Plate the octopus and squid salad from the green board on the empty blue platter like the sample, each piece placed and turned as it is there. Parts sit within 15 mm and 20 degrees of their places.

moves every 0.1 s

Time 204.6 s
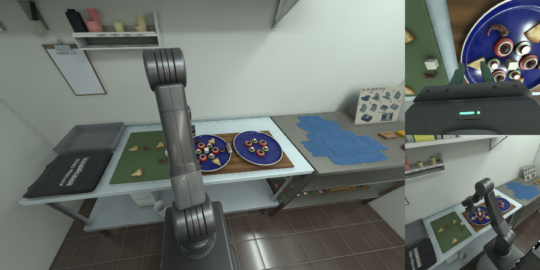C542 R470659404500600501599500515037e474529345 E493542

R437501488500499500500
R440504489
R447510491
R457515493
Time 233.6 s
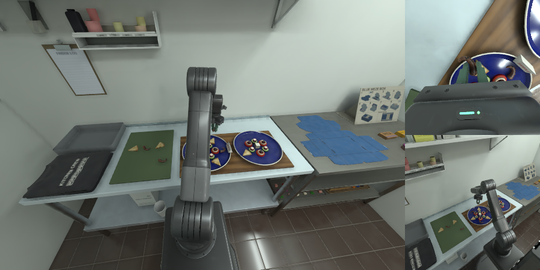C542 R523659437499600500575501433018e498545366 E493542

R560500491
R560499491
R560499491
R560499491
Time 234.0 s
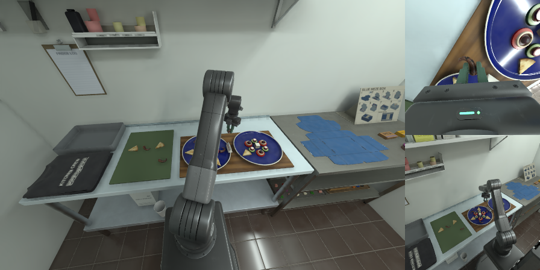C542 R550659434500600500575500434018e512548366 E493542

R560499491500499500500
R560499491
R560499491
R560500491500500499500
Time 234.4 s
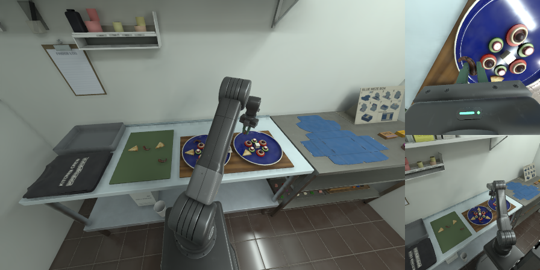C542 R577659430499600500576501435018e527554365 E493542

R560502491
R560504491
R558505491500499499500
R552505492
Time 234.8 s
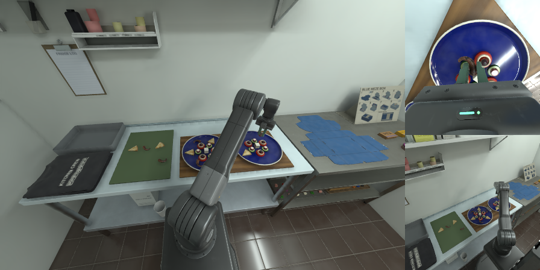C542 R603661427500600500576500435018e542565365 E493542

R544504493
R533503494
R521502496
R510501498
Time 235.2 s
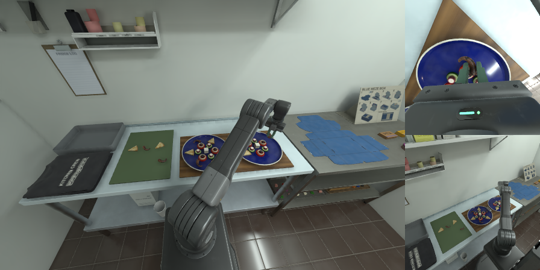C542 R616663425500600500576500435018e551576365 E493542

hold
hold
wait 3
R498498499
R497498498
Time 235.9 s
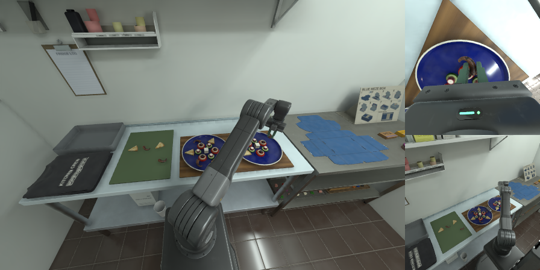C542 R617663425500600500576500435018e551576365 E493542

hold
R499499499
hold
R499501499
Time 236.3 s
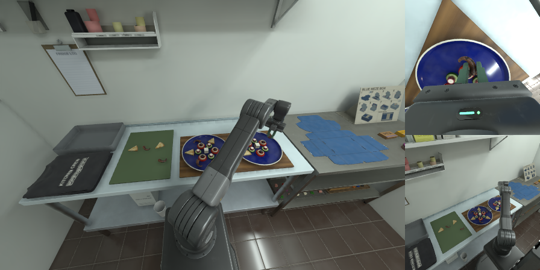C542 R616663425500600500576500435018e551576365 E493542

R499510499
R499520499
R500522498
R500517498
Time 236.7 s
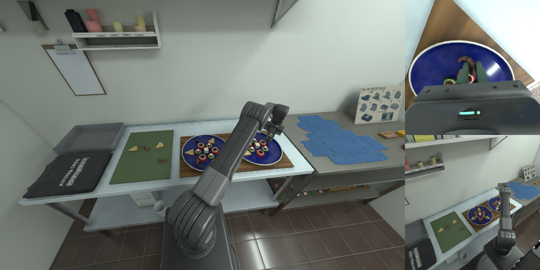C542 R616671425500600500576500435018e552579366 E493542

R499511499501500500500
R498507499501500500507
R499503499
hold
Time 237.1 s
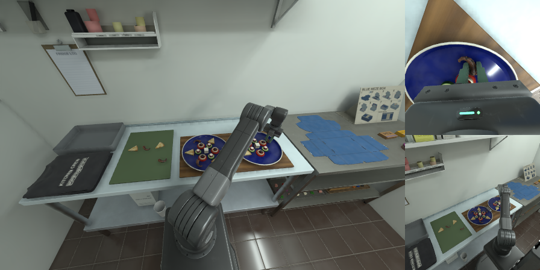C542 R616675425500600500576500435018e552581367 E493542

hold
hold
hold
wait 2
R499493499
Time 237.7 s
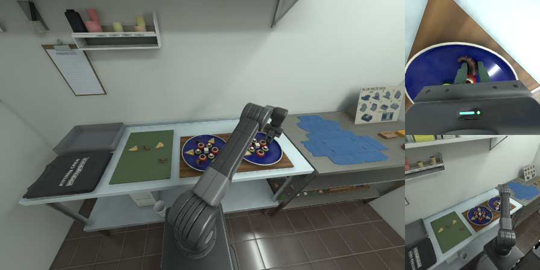C542 R616675425500600500576500435025e552581367 E493542

R499486499
R496476499
R491470499500500500533
R474470498
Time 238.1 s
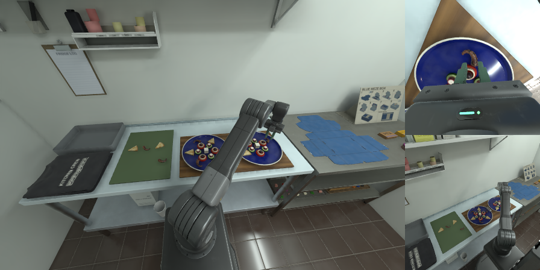C542 R613664425500600500576500435025e550575365 E493542

R457477498500501500500
R445486498500503500500
R441494497499504500500
R439497497499504500500
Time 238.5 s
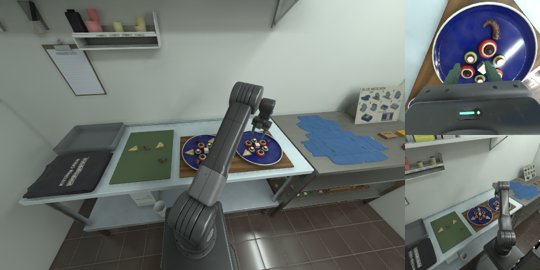C542 R589659424500600500573499432058e537558363 E493542

R439498497500504501500
R439499496500504501500
R439499497500504500500
R439499497500505500500
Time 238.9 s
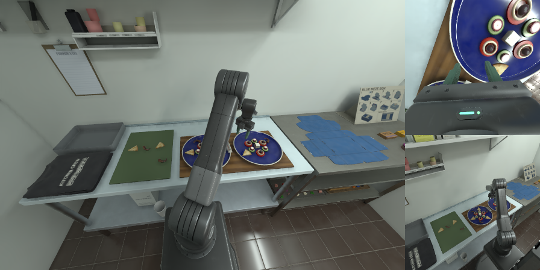C542 R562659423500600500569500427058e522547361 E493542

R439499497500505501500
R439499497500504501500
R439499497500504500500
R439499497500504500500
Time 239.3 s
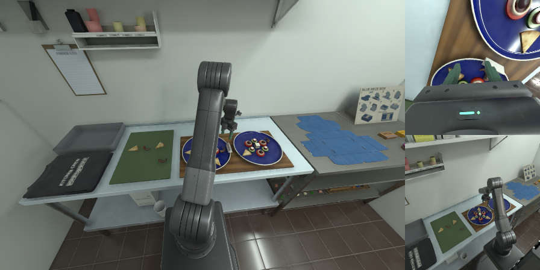C542 R536659422500600500563500423058e508540359 E493542

R439499497500504500500
R439499497500504501500
R439499497500504501500
R440499497500505500500
